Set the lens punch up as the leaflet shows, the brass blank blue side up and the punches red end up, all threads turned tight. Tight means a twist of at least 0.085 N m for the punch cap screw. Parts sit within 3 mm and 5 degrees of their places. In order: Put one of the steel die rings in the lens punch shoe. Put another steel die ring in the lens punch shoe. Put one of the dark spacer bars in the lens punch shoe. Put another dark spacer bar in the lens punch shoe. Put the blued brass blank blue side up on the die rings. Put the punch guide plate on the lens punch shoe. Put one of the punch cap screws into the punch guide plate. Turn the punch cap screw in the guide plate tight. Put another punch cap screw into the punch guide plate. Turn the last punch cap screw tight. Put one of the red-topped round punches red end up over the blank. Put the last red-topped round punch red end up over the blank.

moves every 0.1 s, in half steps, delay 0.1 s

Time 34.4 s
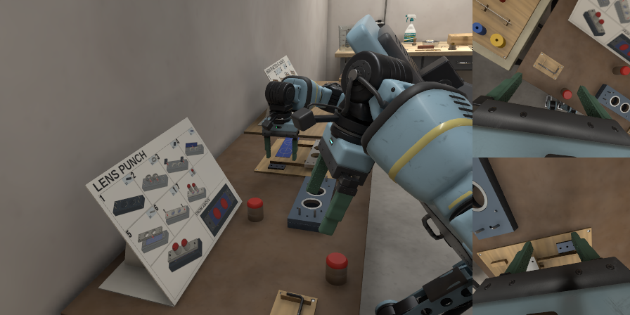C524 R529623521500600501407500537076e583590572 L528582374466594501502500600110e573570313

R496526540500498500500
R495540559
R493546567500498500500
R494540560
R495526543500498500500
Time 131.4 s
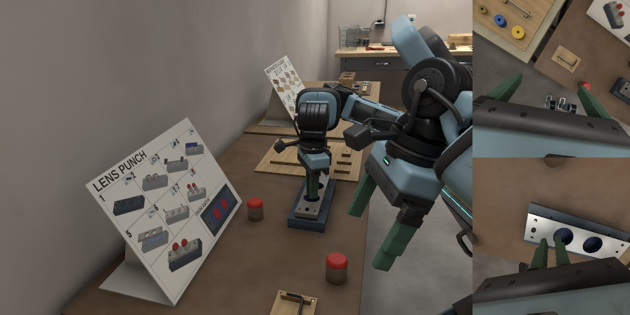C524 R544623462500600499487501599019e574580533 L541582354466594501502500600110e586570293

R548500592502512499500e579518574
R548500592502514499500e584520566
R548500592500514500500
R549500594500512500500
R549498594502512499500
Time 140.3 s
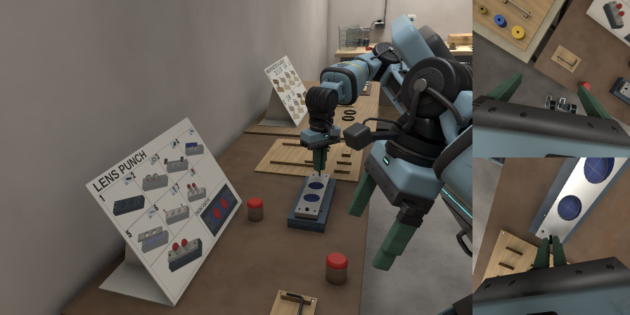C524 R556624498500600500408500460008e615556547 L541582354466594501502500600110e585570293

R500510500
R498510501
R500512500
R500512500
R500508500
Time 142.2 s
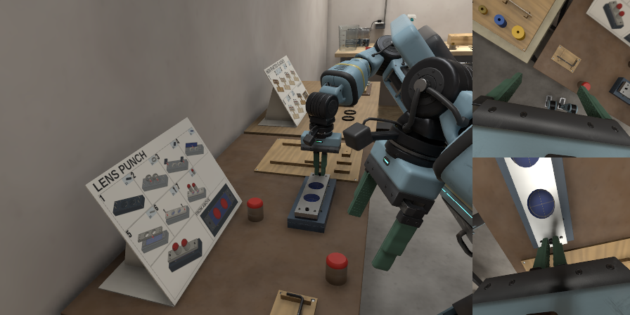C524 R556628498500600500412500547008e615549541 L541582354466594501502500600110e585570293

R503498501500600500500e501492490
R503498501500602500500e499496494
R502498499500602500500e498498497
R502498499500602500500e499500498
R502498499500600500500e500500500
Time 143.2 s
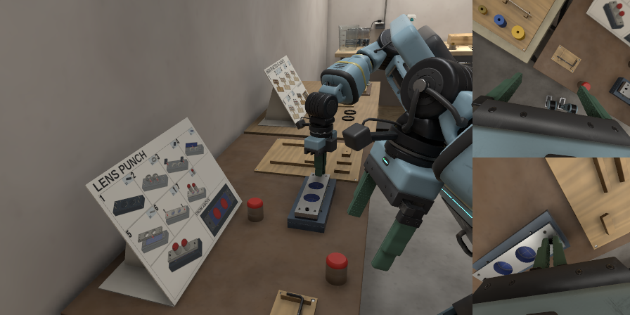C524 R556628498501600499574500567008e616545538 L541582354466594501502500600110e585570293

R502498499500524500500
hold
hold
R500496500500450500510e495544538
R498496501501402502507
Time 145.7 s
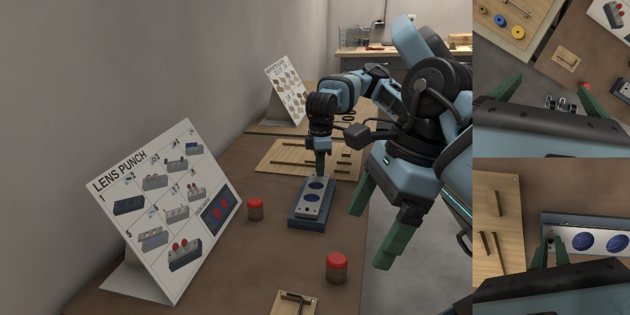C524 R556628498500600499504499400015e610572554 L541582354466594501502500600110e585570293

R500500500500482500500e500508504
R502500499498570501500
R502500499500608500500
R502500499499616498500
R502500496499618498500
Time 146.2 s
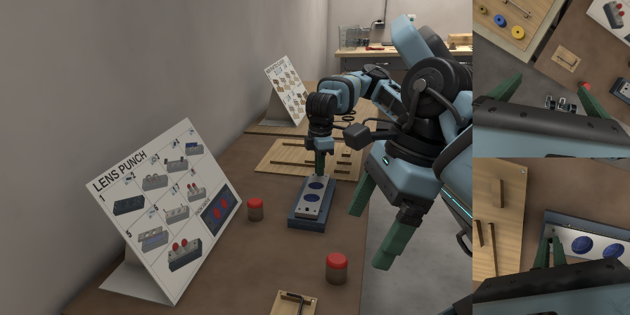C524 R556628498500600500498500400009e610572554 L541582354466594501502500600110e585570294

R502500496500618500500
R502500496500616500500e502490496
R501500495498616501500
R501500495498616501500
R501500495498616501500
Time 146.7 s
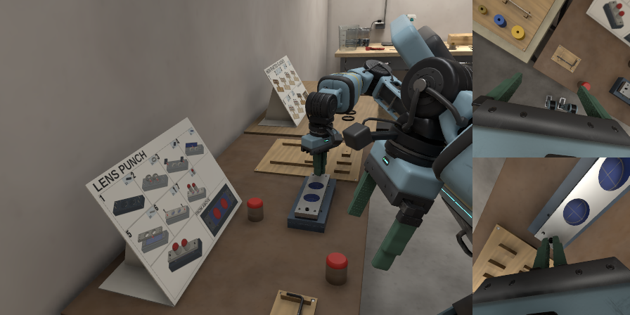C524 R556628499500600500410500457008e611569553 L541582354466594501502500600110e585570294

R499500494497618499500
R499500494498618501500
R499500494498618501500
R497500495498616501500e506484494
R498500497498616501500
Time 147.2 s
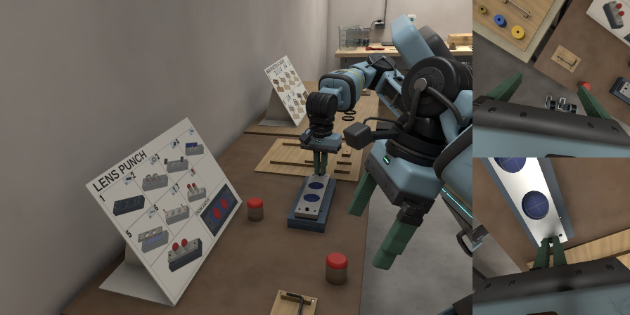C524 R557628498501600500421501561008e612563550 L541582354466594501502500600110e585570294

R498500497499618503500
R496500498499616503500
R497500499498616501500
R497500499500616500500
R497500499501618502500
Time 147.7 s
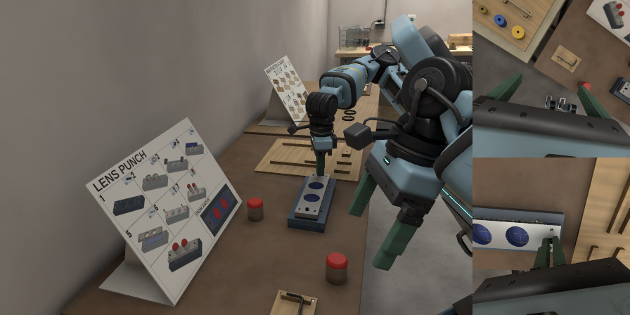C524 R557628498501600499518501598008e614557547 L541582354466594501502500600110e585570293

R498500501501616502500
R498500501501616502500
R498498501501616502500
R499498503501608502500
R499498503500566500500
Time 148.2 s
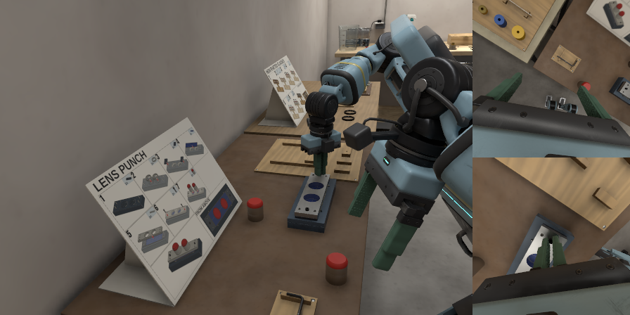C524 R556628498500600499596500528007e616547539 L541582354466594501502500600110e585570294

R499498503500522500500
hold
hold
R500500500500500500500
hold
hold
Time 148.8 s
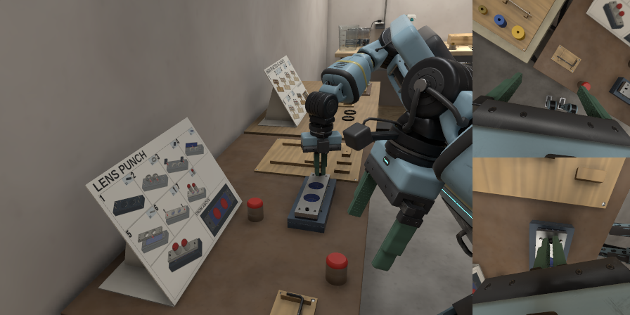C524 R556628498500600499600500498007e616544537 L541582354466594501502500600110e585570294

hold
R500498500502450499510e493538535
R499498503500400500507
R499498503500384500500
R500500500500384500500
R501500497500384500500
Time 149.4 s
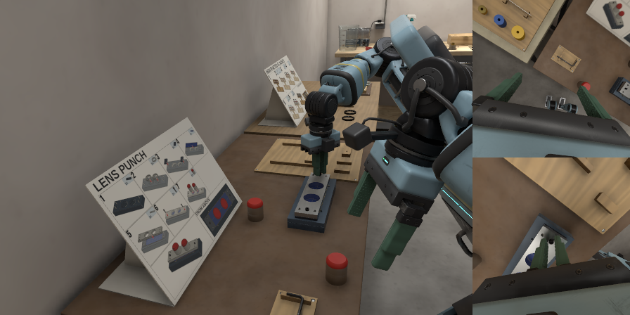C524 R556628498500600499584500554014e615552544 L541582354466594501502500600110e585570294

R499502498500384500500
R500502500500386500500
R500500500500386500500
R500500500500384500500
R499500498500384500500
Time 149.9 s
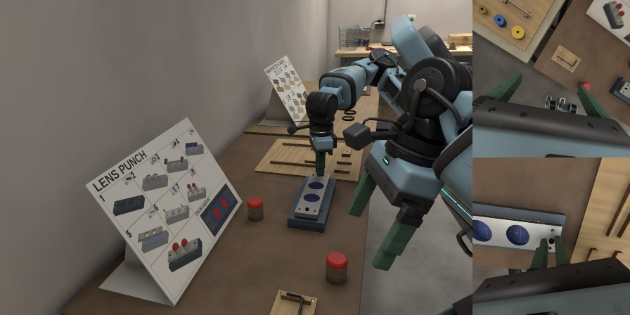C524 R556628498500600499491501600014e613561549 L541582354466594501502500600110e585570294

R500500500500386500500
R500500500502386499500
R500500500502384499500
R499500498500386500500
R500500500500384500500
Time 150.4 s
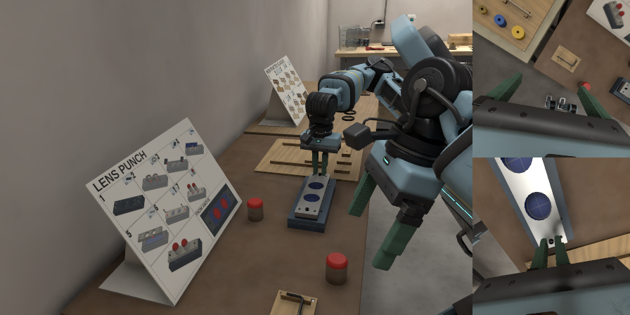C524 R556628498500600500407500537014e611566552 L541582354466594501502500600110e585570294

R500500500500384500500e493522509
R500502500500386500500
R500502500500384500500
R500500500500384500500
R500500500500384500500
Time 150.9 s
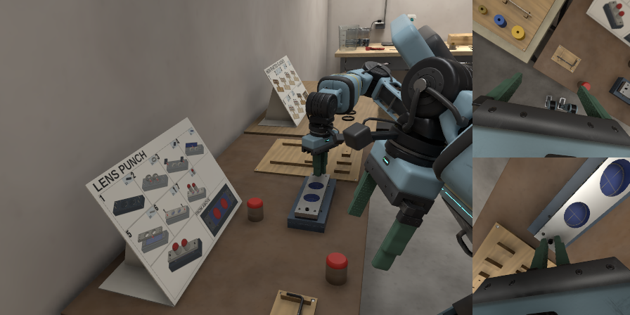C524 R556628498500600499425500434014e610571553 L541582354466594501502500600110e585570293

R500500500500384500500
R500500500500386500500e495516503
R499500498500384500500
R500502500500402500486
R500502500500482500500
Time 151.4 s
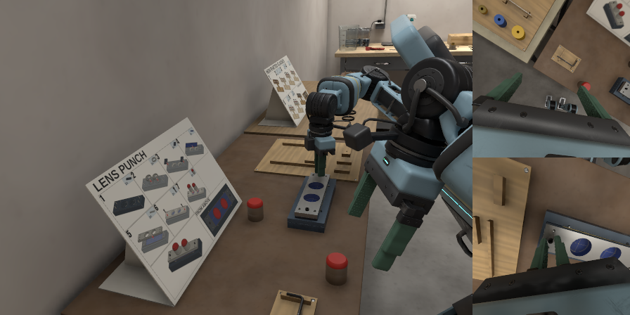C524 R556628498500600499525499403014e609574554 L541582354466594501502500600110e585570294

R502500499499568498500
R502500499500610500500
R501500497500618500500e501492497
R501500497500618500500
R502500496500618500500
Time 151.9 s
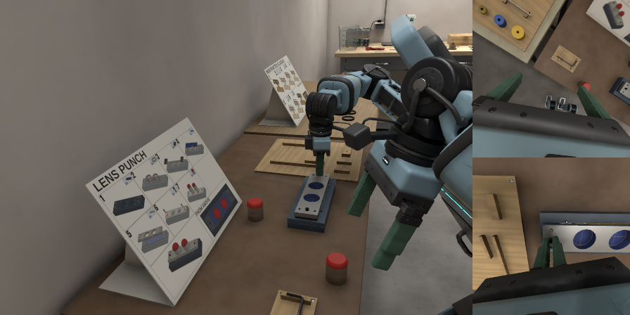C524 R556628498500600500476500403008e609573554 L541582354466594501502500600110e585570294

R502500496500616500500
R501500495498616501500
R500500496498618501500
R500500496498618501500e502490496
R500500496498618501500
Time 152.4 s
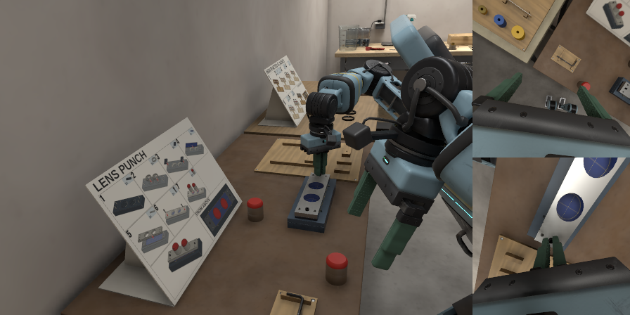C524 R556628499500600500403500477008e611569553 L541582354466594501502500600110e585570294

R500500496498616501500
R498500497498616501500
R497500495498618501500
R498500497498618501500
R496500498499618503500
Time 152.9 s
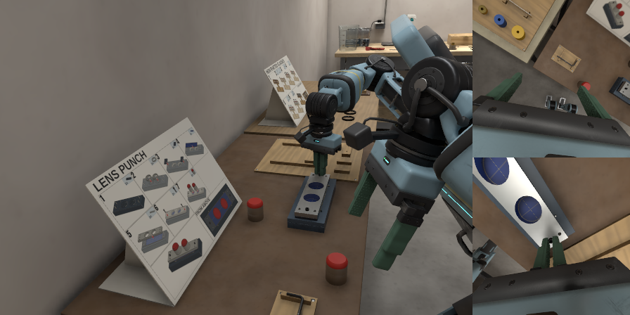C524 R557628498501600500435501576008e612564551 L541582354466594501502500600110e585570294

R496500498499618503500e506480490
R496498498499618503500
R497498499501616502500
R496498500501616502500
R496498500501618502500
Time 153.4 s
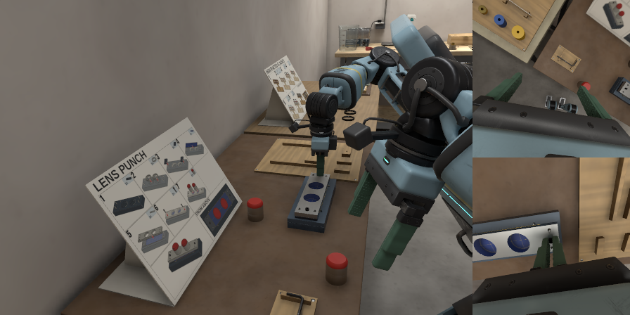C524 R557628498501600499539500592008e613558547 L541582354466594501502500600110e585570293

R497498502501618502500
R497498502501618502500
R498498504501610502500
R498498504501568502500
R498498504501526502500
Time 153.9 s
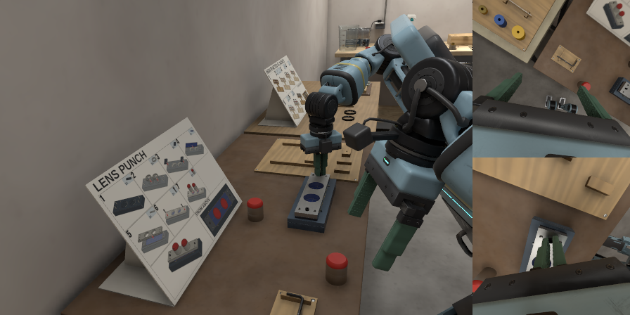C524 R556628498501600499600499509008e615548541 L541582354466594501502500600110e585570293

hold
hold
R500500500500500500500
hold
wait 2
R499498503503452501510
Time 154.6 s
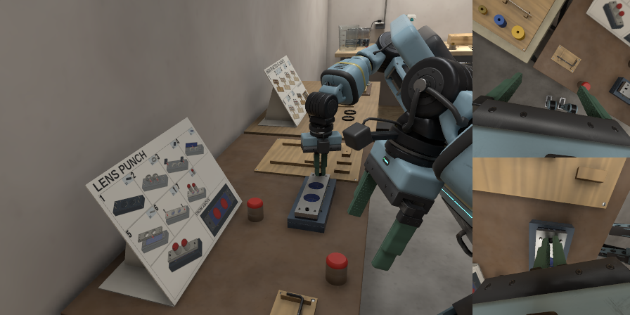C524 R556628497500600499600500498007e616547540 L541582354466594501502500600110e585570294

R499496503503402501507
R501498502500386500500
R500500500499386498500
R500500500500384500500
R499500498500384500500
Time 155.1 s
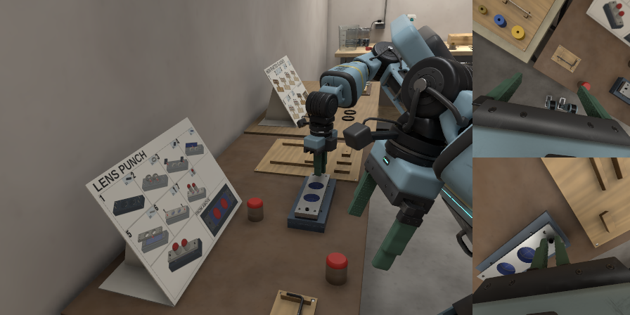C524 R556628498500600499562501578014e614555546 L541582354466594501502500600110e585570294

R500502500502384499500
R500500500502384499500
R500500500500386500500
R499500498499386498500
R499500498500384500500
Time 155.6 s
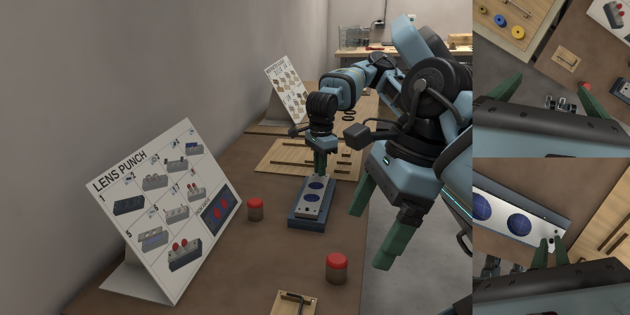C524 R556628498500600499459501591014e613563550 L541582354466594501502500600110e585570294

R500500500500386500500
R500502500500384500500
R500500500500384500500
R500500500500384500500e492522507
R500500500500384500500
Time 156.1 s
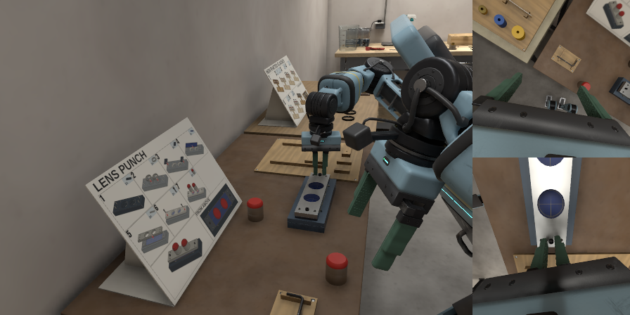C524 R556628498500600499400500504014e611567552 L541582354466594501502500600110e585570294

R500502500500386500500
R499500498500386500500
R500500500500384500500
R500500500500384500500
R500500500500384500500
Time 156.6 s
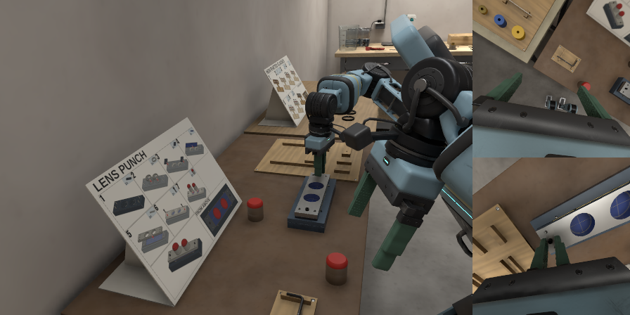C524 R556628498500600499451500413014e610572554 L541582354466594501502500600110e585570294

R500500500500384500500e496516505
R500500500500386500500
R500502500500402500486
R500502500500482500500
R501502497500568500500
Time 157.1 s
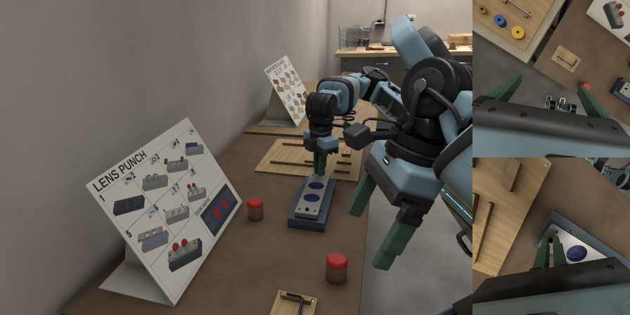C524 R556628498500600500542500409008e609575554 L541582354466594501502500600110e585570294

R501502497500606500500
R501502497498616501500e502496499
R501502497498618501500
R501502497500616500500
R501502497499614498500
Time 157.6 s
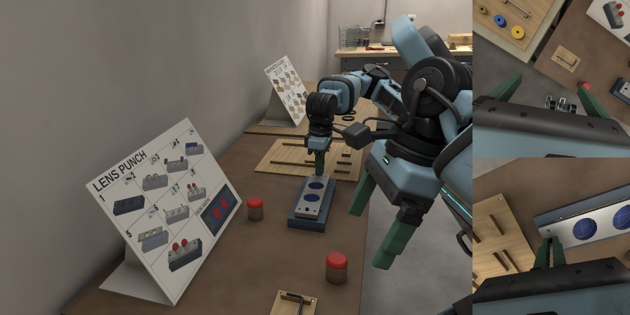C524 R556628499500600500446500416007e610573554 L541582354466594501502500600110e585570294

R500502496498616501500
R500502496498616501500
R500502496498616501500e502490496
R500502496498616501500
R500502496498616501500
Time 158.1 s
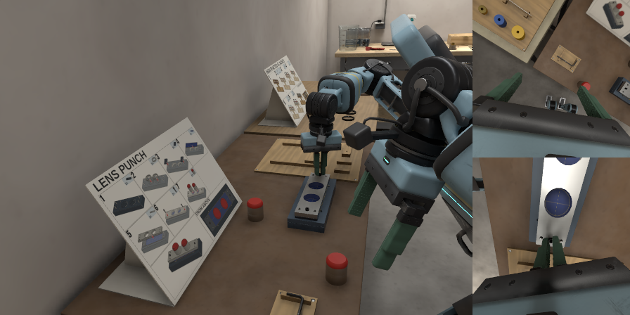C524 R556628499500600500400500509007e611569553 L541582354466594501502500600110e585570293

R498502497498616501500
R498500497498616501500
R498500497498616501500
R498500497498616501500e504482491
R496500498501616502500
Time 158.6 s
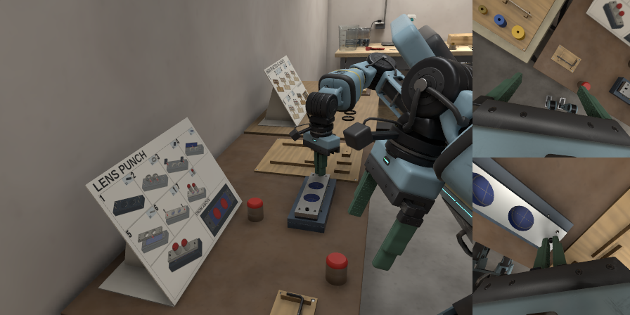C524 R557628498501600500462501592007e612564551 L541582354466594501502500600110e585570293

R496500498501616502500
R497500499499616503500
R496500500499616503500
R496500500500616500500
R497500502500608500500
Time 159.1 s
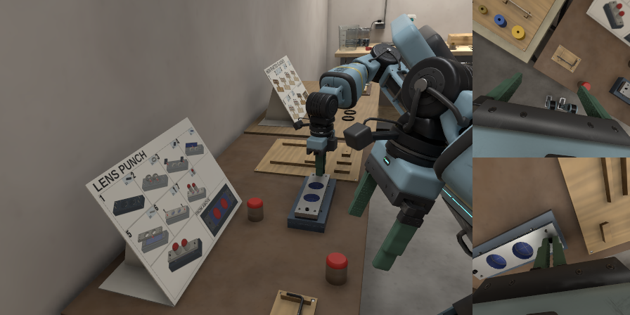C524 R557628498501600499564500577007e614557547 L541582354466594501502500600110e585570293

R497500502501568502500
R497500502501526502500
hold
hold
R497498502501454502510
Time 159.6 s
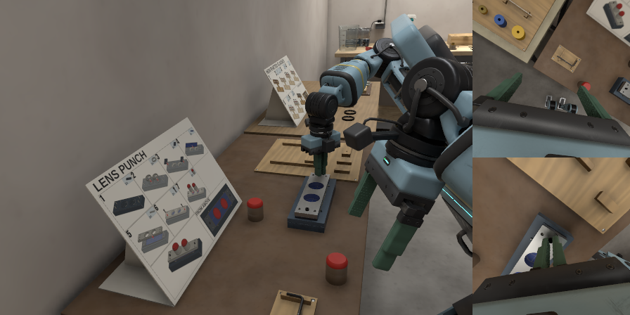C524 R556628498501600499589500545007e615552544 L541582354466594501502500600110e585570293

R497498502501406502507
R498498501500390500500
R500500500500392500500
R500500500500390500500
R502500499500390500500
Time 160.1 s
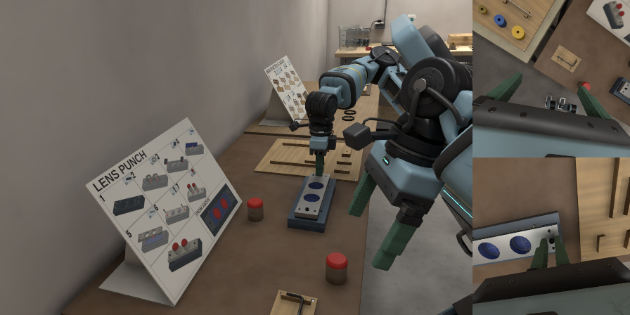C524 R556628498500600499524501597014e613558548 L541582354466594501502500600110e585570293

R500500500500390500500
R500500500500390500500e493526511
R500500500500390500500
R500502500500390500500
R499502498500392500500
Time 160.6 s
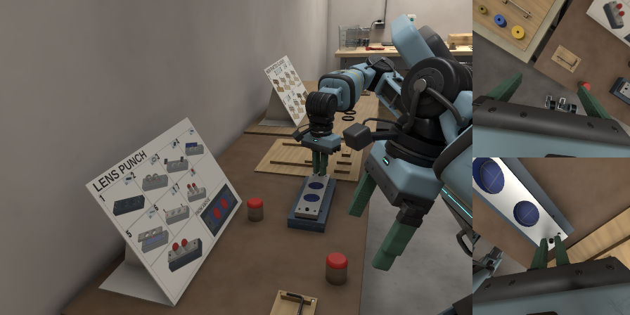C524 R556628498500600499428501569014e612565551 L541582354466594501502500600110e585570293

R500500500500392500500
R500500500500390500500
R500500500500390500500e494518506
R500500500500390500500
R500500500500392500500
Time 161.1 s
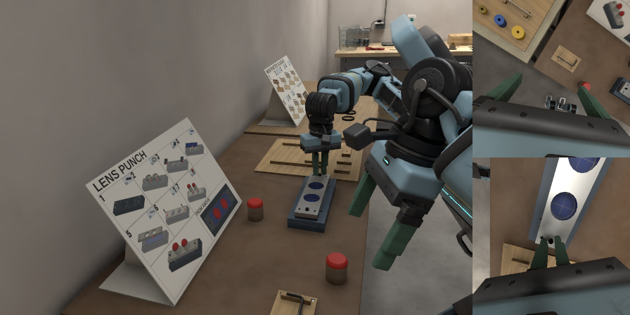C524 R556628498501600499404500472014e610570553 L541582354466594501502500600110e585570293

R500500500500392500500
R500500500500390500500
R499500498500390500500
R499502498500390500500e494518506
R500502500500390500500
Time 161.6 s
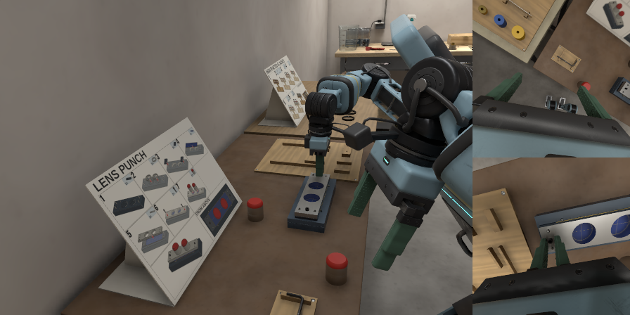C524 R556628498501600500476500403014e609572554 L541582354466594501502500600110e585570294

R501502502500406500486
R500502500498484501500
R501500497498566501500
R501500497500604500500
R501500497500610500500
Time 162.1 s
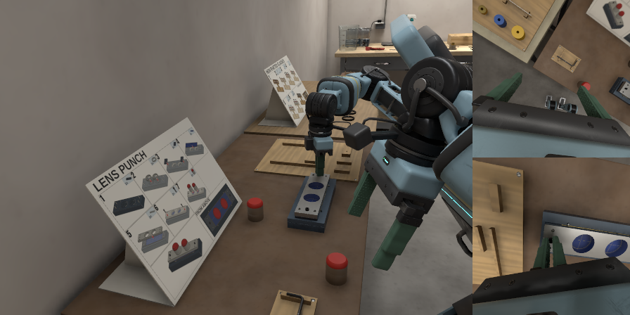C524 R556628498500600500491500400008e609574554 L541582354466594501502500600110e585570294

R501502497500612500500
R501502497500614500500e501492497
R500500496498612501500
R500500496498612501500
R500500496498612501500
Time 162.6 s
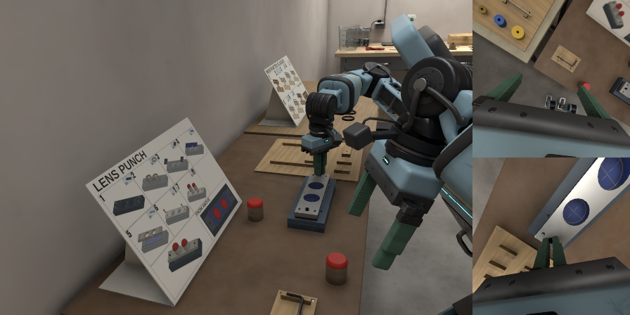C524 R556628499500600500409500458007e610571553 L541582354466594501502500600110e585570294

R500500496498612501500
R500500496498610501500
R500500496498612501500e501490495
R498500497498614501500
R498500497498612501500
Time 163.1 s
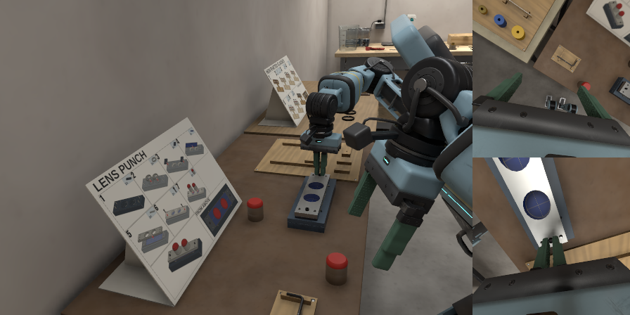C524 R557628499501600500418500557007e611567552 L541582354466594501502500600110e585570293

R498500497498612501500
R496500498498612501500
R496500498501612502500
R496500498501614502500
R497500499499612503500
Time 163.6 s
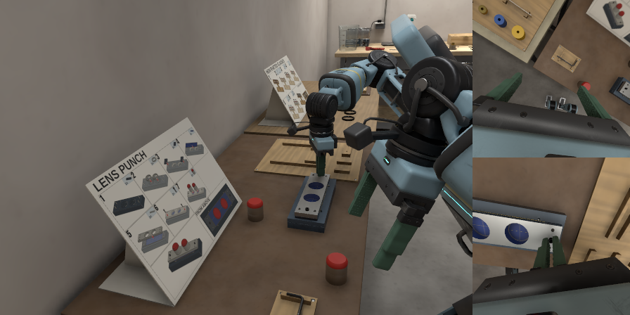C524 R557628498501600500508500600007e612562550 L541582354466594501502500600110e585570293

R497500499499612503500
R496500500500612500500
R497500502500604500500e504476484
R497500502501564502500
R497500502501524502500
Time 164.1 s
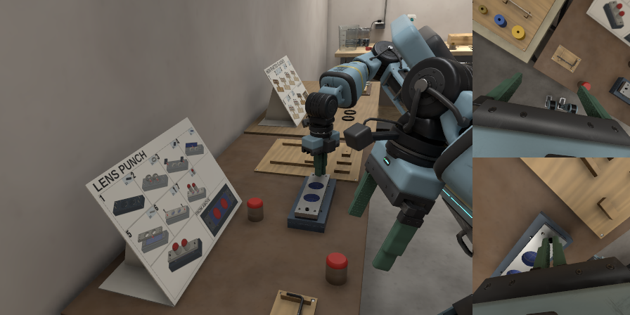C524 R557628498501600499587500549007e614555545 L541582354466594501502500600110e585570293

hold
hold
R498498501501454502510
R498498501501408502507
R498498501500392500500
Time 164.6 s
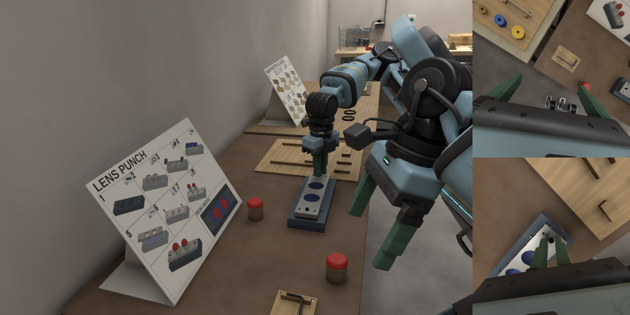C524 R556628498500600499576500565017e614555546 L541582354466594501502500600110e585570294

R500498500500390500500
R500498500500390500500
R500500500500390500500
R500502500500392500500
R500500500500390500500
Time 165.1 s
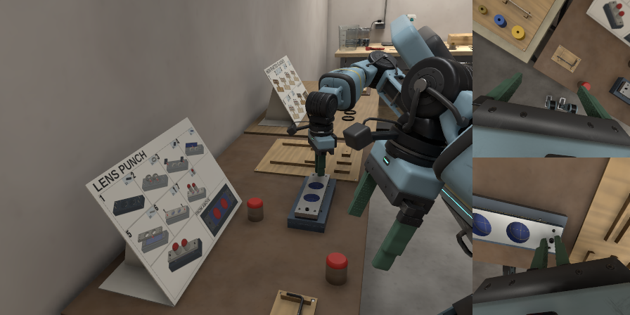C524 R556628498500600499482501598014e613562550 L541582354466594501502500600110e585570294

R499500498500390500500
R500500500502390499500
R500500500500390500500
R500500500500390500500e493522509
R500500500500390500500
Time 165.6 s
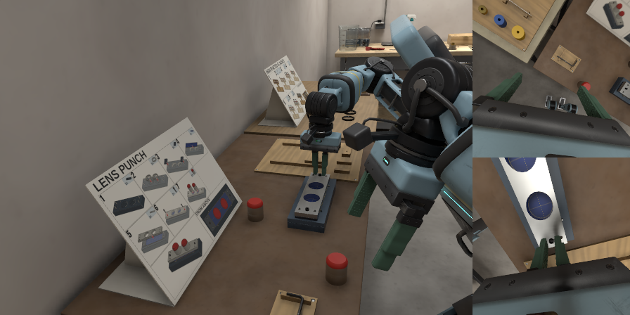C524 R556628498500600499406501534014e611567552 L541582354466594501502500600110e585570294

R500502500500390500500
R499500498500392500500
R500500500500390500500
R500500500500390500500
R500500500500390500500
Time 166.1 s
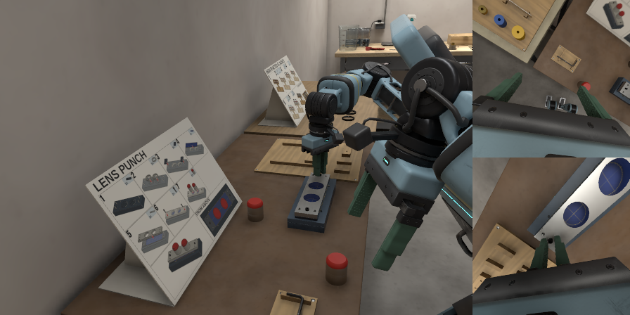C524 R556628498500600499423500436014e610571553 L541582354466594501502500600110e585570294

R500502500500390500500e496516505
R500504500500390500500
R500504500500390500500
R500502500500406500486
R500502500500486500500
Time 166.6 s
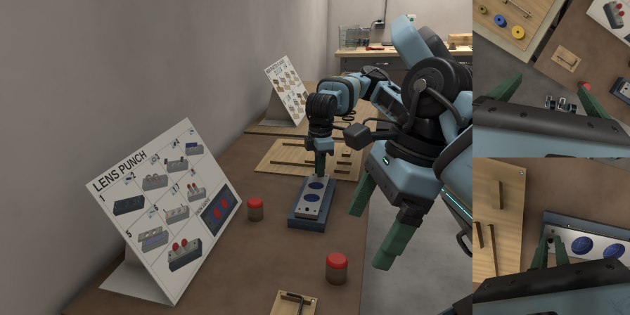C524 R556628498500600500516500401014e609574554 L541582354466594501502500600110e585570294

R500500500500572500500
R501500497500610500500e499496498
R501500497500616500500
R501500497498618501500
R501500497498618501500
